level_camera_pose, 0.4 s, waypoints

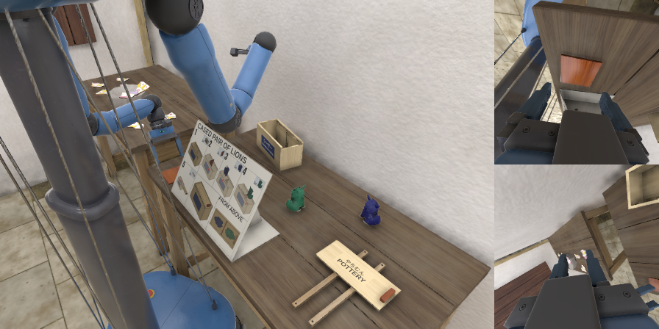R 1 432 1284, -24 64 73, 13 77 -63, 36. L -329 725 1096, 26 87 -43, 85 0 52, 94. Base. Camera 803, -1 57 82, 100 2 0
R500608571476564573513577437036 L418681524526587457585500552094 B500500500

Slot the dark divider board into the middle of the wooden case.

L419696522526587457585500553094
